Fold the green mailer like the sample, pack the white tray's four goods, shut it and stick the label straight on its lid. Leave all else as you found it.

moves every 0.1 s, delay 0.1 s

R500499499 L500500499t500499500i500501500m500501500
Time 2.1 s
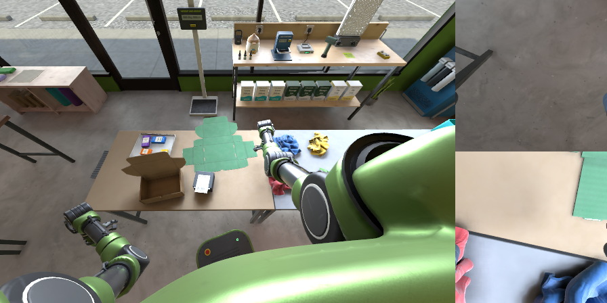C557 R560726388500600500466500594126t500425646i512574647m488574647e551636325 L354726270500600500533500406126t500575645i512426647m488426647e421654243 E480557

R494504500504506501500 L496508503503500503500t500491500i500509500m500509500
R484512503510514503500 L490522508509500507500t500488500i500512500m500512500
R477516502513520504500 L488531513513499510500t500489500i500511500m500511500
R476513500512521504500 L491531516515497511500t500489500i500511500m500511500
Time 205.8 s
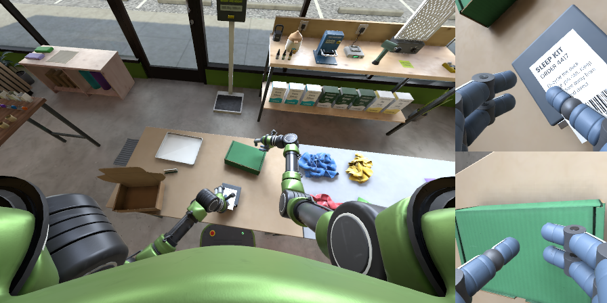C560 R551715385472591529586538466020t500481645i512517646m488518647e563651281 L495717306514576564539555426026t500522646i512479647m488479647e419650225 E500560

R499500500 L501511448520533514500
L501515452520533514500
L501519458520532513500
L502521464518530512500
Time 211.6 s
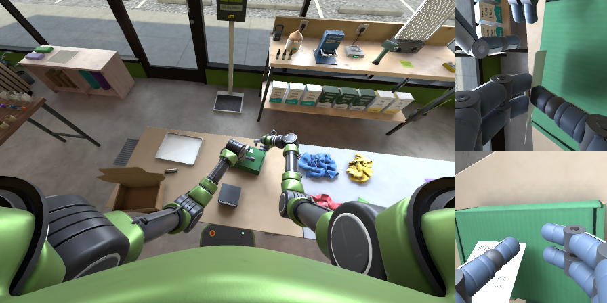C560 R551715385472591529586537466020t500481645i512517646m488518647e562651280 L530706374542564564477576440000t500507644i512494646m488493646e463650277 E500560

L500499501
L499499499
hold
hold
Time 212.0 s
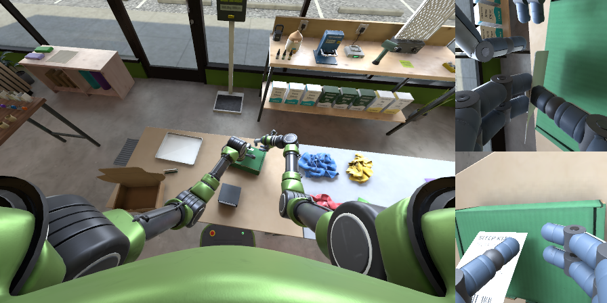C560 R551715385472591529586538466020t500481645i512517646m488518647e562651280 L531706376543564564476576440000t500507644i512494646m488493646e464650278 E500560

hold
hold
L498499499
hold
hold
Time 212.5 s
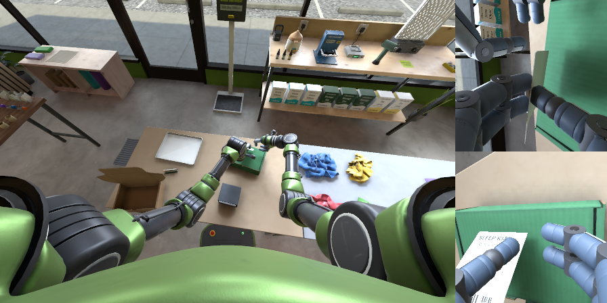C560 R551715385472591529586538466020t500481645i512517646m488518647e562651280 L530707376543564564476576440000t500507644i512494646m488493646e464650278 E500560

L500510501
L500520502
L499527499500500499500
R498500500499501499500 L497528493
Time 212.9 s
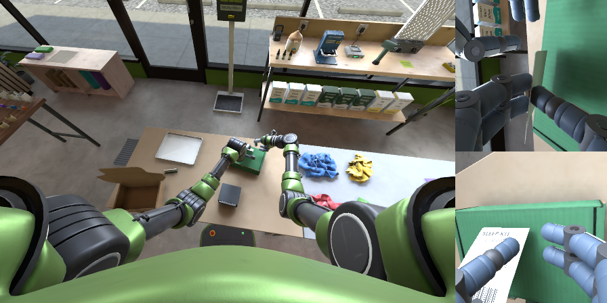C560 R551715385472591529586538466020t500481645i512517646m488518647e562651280 L530711376543564564476576440000t500507644i512494646m488493646e464650279 E500560

R489503501495508496500 L495527487498500500500t500495499i500507497
R480506503489516493500 L493527483496500501500
R471510504485523490500 L493528482494500502500
R468513506484526488500 L493528484493500503500
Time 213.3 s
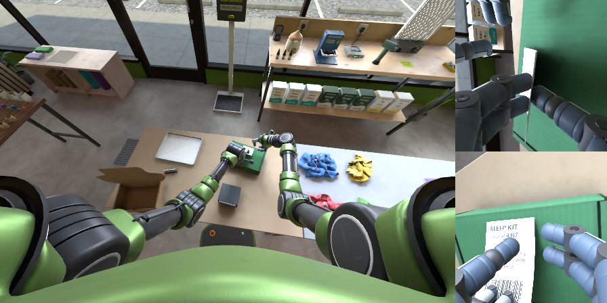C560 R546717386481595523583529452020t500481645i512518646m488518647e559651280 L529720372542566562476574437000t500507644i512494646m488493646e463650278 E500560

R467515507484526488500 L495520489
R469518507485525489500
R474521506487522491500
R480523504490517493500
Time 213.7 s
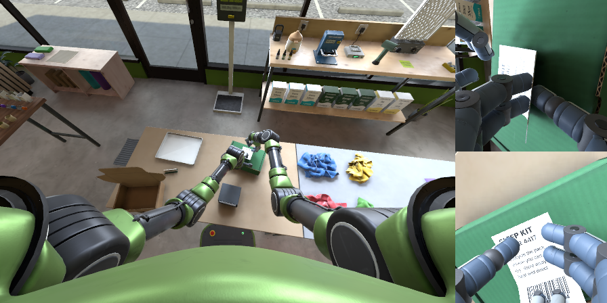C560 R539722388496599511571510430020t500481645i512518646m488518647e555650284 L528726370541570559474571434000t500507645i512494646m488493646e464650279 E500560

R487523502494511495500
R493521500
R498514499
hold
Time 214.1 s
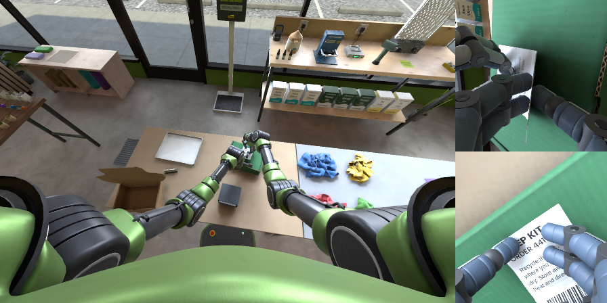C560 R535729389502600504562502421019t500482645i512517646m488519646e551647291 L528726370541570559474571434000t500507645i512494646m488493646e464650279 E500560

R500506498
L500500500t500494497i500509496
hold
Rt500498501m500499501 L500500500
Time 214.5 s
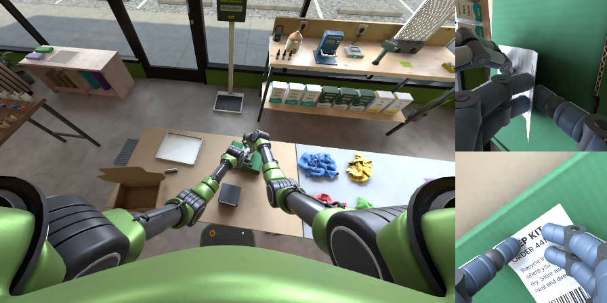C560 R535729390502600504562502421019t500482645i512518646m488519646e551646292 L528726370541570559474571434000t500507645i512494646m488493646e464650280 E500560

R500507497m500498501 L500499501t500497499i500504498m500503499
R500508497 L501498502t500500501i500499500m500500501
L501497504t500502500i500498500m500498500
Rt500497502i500501501 L502496505t500503500i500497500m500497500
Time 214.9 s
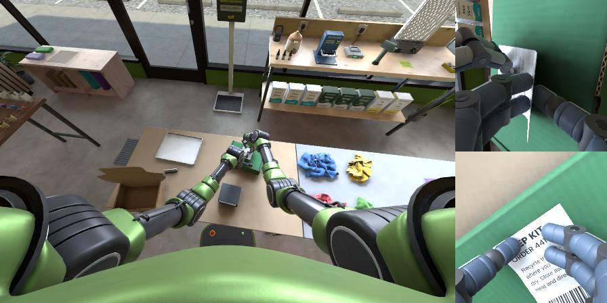C560 R535729390502600504562502421019t500482645i512518646m488519646e551646292 L528725371541570559474571434000t500508645i512493646m488493647e465650280 E500560

Lt500504500i500496500m500496500
L501498503t500509500i500492500m500492500
R500509497m500497501 Lt500512500i500491500m500491500
Rt500496501 Lt500512500
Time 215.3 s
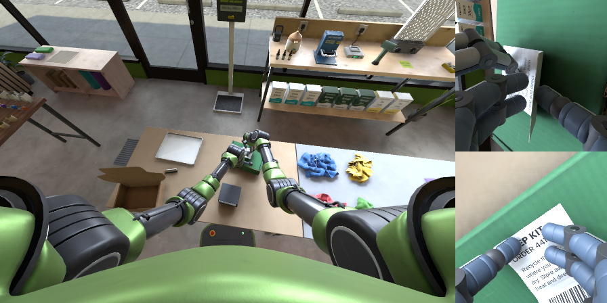C560 R535729390502600504562502421019t500482645i512518647m488519647e551646293 L529725372541570559474571434013t500516645i512486646m488486646e465649281 E500560

L500499500t500509500
R500509497t500495501
Rm500497501 Lt500503501i500499501
Lt500501501
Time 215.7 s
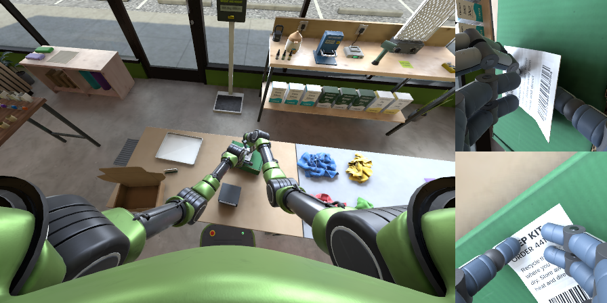C560 R535729390502600504562502421019t500482645i512517647m488518647e551646293 L529724372541570559474571434025t500524645i512482646m488482646e465649282 E500560

L500500500498500500500t500499501
L499501499494501500500t500498500
L499501499488502500500t500497500
Ri500502500 L498501498485503500500t500497500
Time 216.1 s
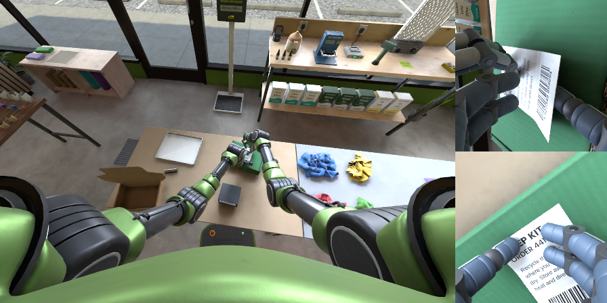C560 R535729390502600504562501421019t500481645i512517647m488518647e551646293 L528725372541571557474569432025t500523646i512482647m488482646e465649282 E500560

L498501497484504501500t500497500
L497502495484503501500t500498500
Rt500495502i500502500 L496501493485503501500t500499500
L496501491486503500500
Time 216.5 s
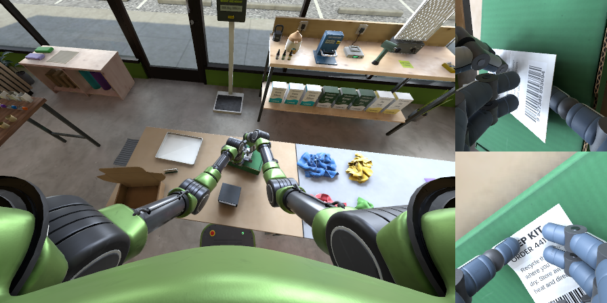C560 R534729390502600503562501421020t500481645i512518647m488518647e551646292 L528726371542581541471555422019t500518646i512482647m488482646e468644291 E500560

L495501490488503500500
Ri500499500 L494501489489503500500t500503500
L495500491491502500500
Rm500500501 L496501491492502500500
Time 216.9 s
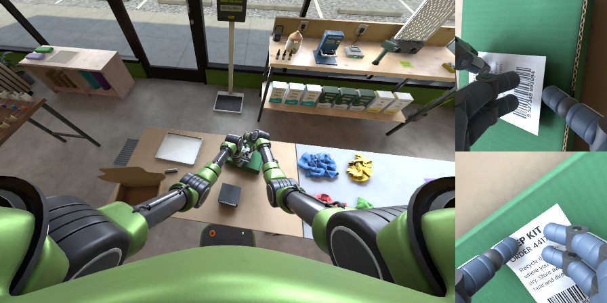C560 R535729390502600504562502421020t500480646i512519647m488516647e551646292 L527726368544585529468545417021t500519646i512482647m488482646e469642295 E500560

L496502490494501500500
Rt500497501 L495501490495501499500
Rm500501501 L495501490496501499500
hold
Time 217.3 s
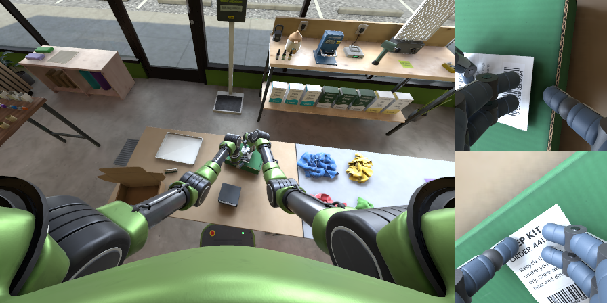C560 R535729390502600504562502421020t500480646i512518646m488516647e551646292 L525726364544586523467540414021t500520645i512482647m488482646e468642295 E500560

Rm500502501
Rt500498501 L499500499
Rm500502501
Rm500502501
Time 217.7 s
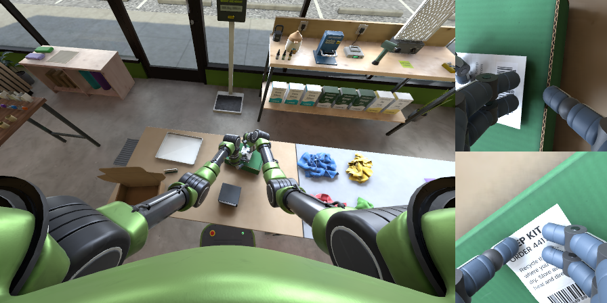C560 R535729390502600504561502421020t500480646i512518646m488517646e551646292 L525727363545587522467539414021t500520645i512482647m488482646e468642294 E500560

Rm500502501
Rm500503501
hold
L500500500
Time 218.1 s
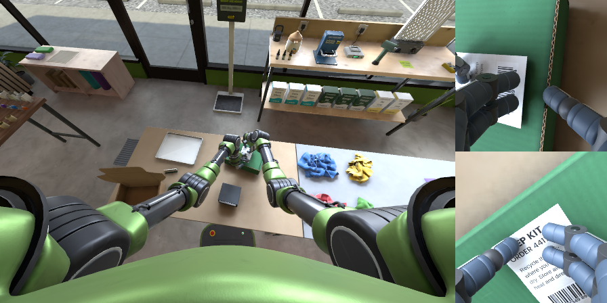C560 R535729390502600505561502421020t500481645i512518646m488517646e551646292 L525727363545587522467539414021t500520645i512482647m488482646e468642294 E500560

hold
hold
R500503495i500499500 L492488497503503494500t500505500i500495500m500495500
R500498495m500503502 L484477493506505488500t500511500i500489500m500489500
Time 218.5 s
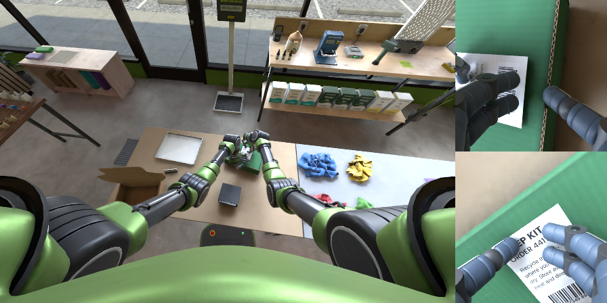C560 R534729390502600505561503421020t500481645i512518646m488517646e551646292 L525727363545587522467539414021t500520645i512482647m488482646e468642294 E500560

R498495496m500504502 L476466489508507483500t500510500
R495492497t500499501 L473463486509507482500
R492490492 L474468486507504485500
R491490485500500500500t500502499m500499499 L475478486504500489500
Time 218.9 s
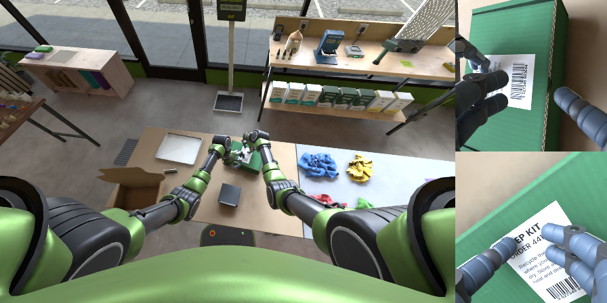C560 R534728388502600504562502421023t500479647i512517646m488520648e551647290 L519717360560576525469551420041t500530646i512471647m488472646e459649282 E500560

R490496478m500498499 L470489485500491494500
R491503476t500502499 L462496481497483497500
R493509482 L448501475494473501500
R496512489 L437502470492466503500
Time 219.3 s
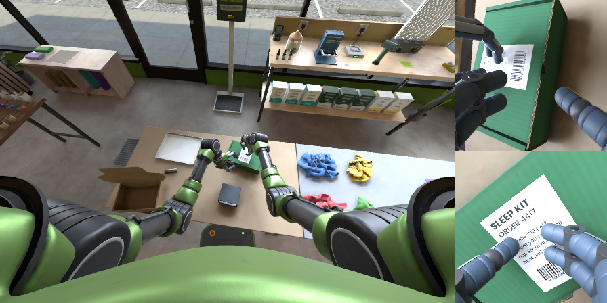C560 R530727382502600504562502421020t500481646i512517646m488519647e551650283 L506713354561572533484552416042t500530646i512471647m488471646e450655268 E500560

R498511495 L430503468490462504500
R499506498 L428503467490460505500
R500498499m500499500 L430504468490459506500
R500492497 L432505469491458507500
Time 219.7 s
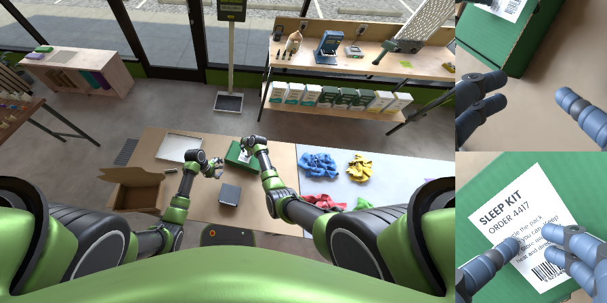C560 R530729382502600504562501421020t500481645i512517646m488518647e551650283 L484714345540579547519543412042t500530646i512471647m488471646e445657250 E500560

R497489491 L434505470491458507500
R494488483 L434505469491458507500
R491494477 L434504468491457506500
R491502474 L434505468491457505500
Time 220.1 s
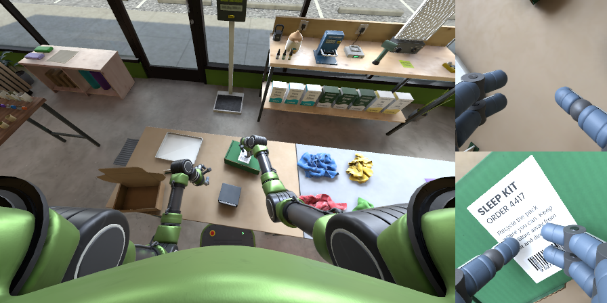C560 R529726378502600504562501421020t500481645i512517646m488518647e551652278 L462716336511586550554537425042t500530646i512471647m488471646e445656235 E500560

R493509481 L433506467491457503500
R496513489 L432507467491458502500
R499511496 L429508466490458500500
R500507499 L427508465490459498500
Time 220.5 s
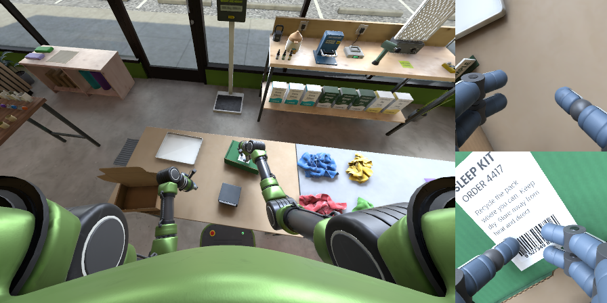C560 R527729374502600504562501421019t500481645i512517646m488518647e551653275 L439718326487591540583532454042t500530646i512471647m488471646e450654228 E500560

R500503500 L425509464489461495500
R500502499 L424511462488465493500
R500496499 L427511464488469491500
R502489499 L431511466488474490500
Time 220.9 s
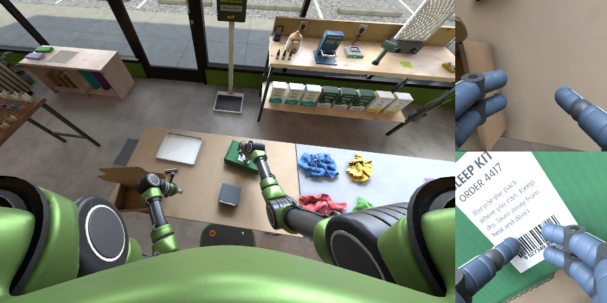C560 R527729374502600504562502421019t500481645i512517646m488518647e551653276 L415721314481596522597522487042t500530646i512471647m488471646e456655233 E500560

R508477500502497501500 L440509471489479490500
R517468502505494503500 L451508476490485492500
R530465503508489505500 L468505483493491494500
R542466505511485507500 L483502491
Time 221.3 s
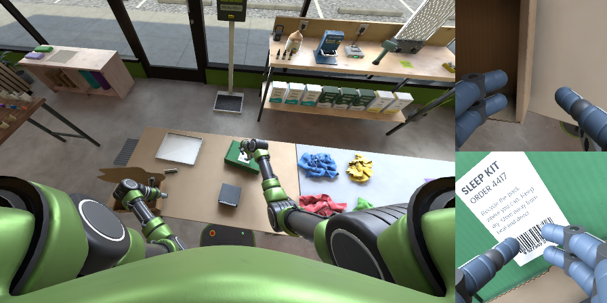C560 R531721374500600507565506425019t500481645i512517646m488518647e553654271 L399724305488599508599511505042t500530646i512471647m488471646e452656243 E500560

R557468508514479509500
R568469511517475511500
R577471513519472512500 L501499500500500501500
R577474514520472513500
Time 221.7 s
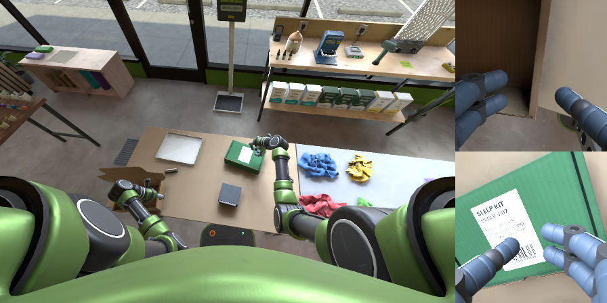C560 R550712378485597521580524445019t500481645i512517646m488518647e559654271 L397725305489599506599510506042t500530646i512471647m488471646e451657245 E500560

R557481510516479509500
R533488505510487506500
hold
R503497500501498500500
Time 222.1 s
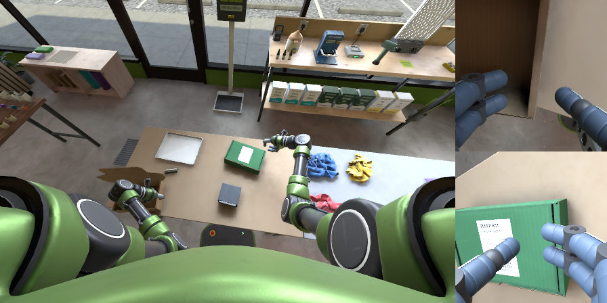C560 R564707380472591531586538465019t500481645i512517646m488518647e565652276 L397724305489599506599511506042t500530646i512471647m488471646e450657244 E500560

hold
hold
hold
R500500499t500496500i500505500m500504500 L500508499t500496500i500505500m500504500
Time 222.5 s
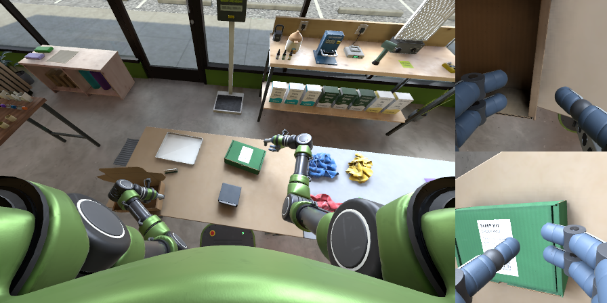C560 R564707381472591530586538466019t500481645i512517646m488518647e566652277 L397725305489599506599511506042t500530646i512471647m488471646e451657244 E500560

Rt500487500i500513500m500512500 L500517499t500495500i500506500m500505500
Rt500481500i500520500m500519500 L500524499t500495500
Rt500484500 L500526499t500495500i500506500m500505500
L499527499500501500500t500495500i500506500m500505500
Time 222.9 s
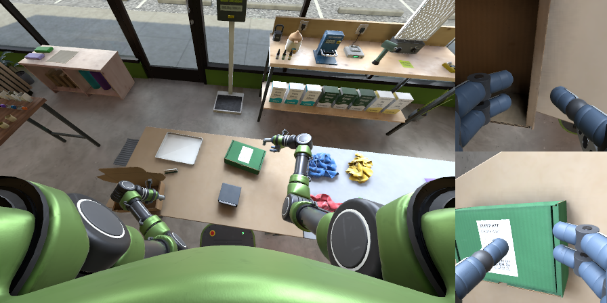C560 R564707380472591530586538465051t500465646i512534647m488533647e565652277 L397731305489599506599511506032t500525645i512477647m488476646e450657245 E500560

L500526499t500495500i500506500
L500519499t500495500i500506500m500505500
Rm500501500 Lt500495500i500506500m500505500
Lt500495500i500506500
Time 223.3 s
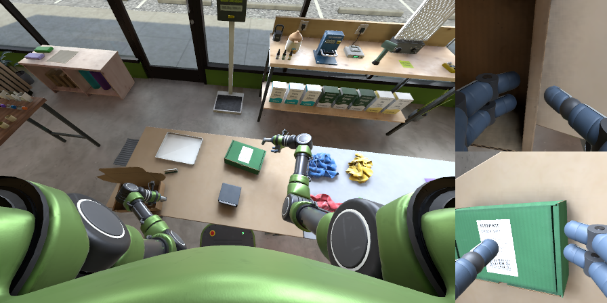C560 R564707380472591530586538465059t500462646i512538646m488537647e565652277 L397737305489599506599511505020t500519645i512484647m488481646e449657246 E500560

Lt500495500i500506500m500505500
Lt500495500i500506499m500505500
Lt500495500i500506499m500505500
Lt500495500i500506500m500505500
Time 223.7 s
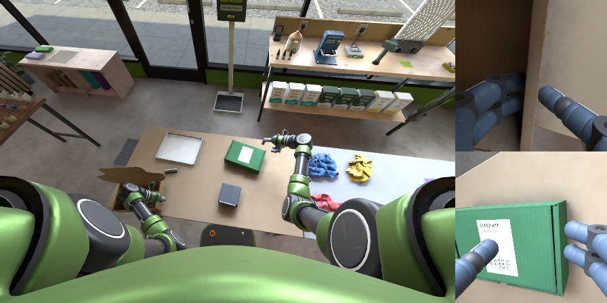C560 R564707380472591530586538465059t500462646i512538646m488537647e565652277 L397738305489599506599511505009t500514646i512489647m488487646e448657246 E500560

Lt500500499i500501500m500505500
Lt500501499m500505500
Lt500496498i500504498m500501499
Lt500490497i500507497m500503498
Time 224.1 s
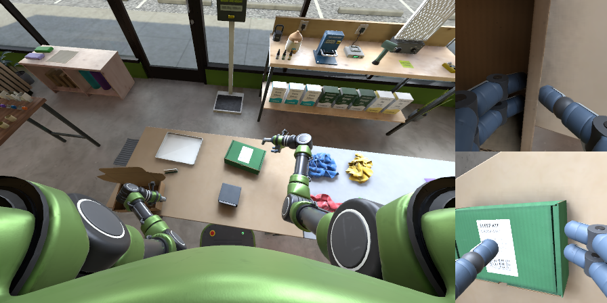C560 R564707380472591530586538465059t500462646i512538646m488537647e565652277 L397738305489599506599511505008t500515645i512490647m488490647e449657246 E500560

Lt500486495i500509496m500505497
Li500510496m500507497
Li500511496
L500499499
hold
Lm500508497
hold
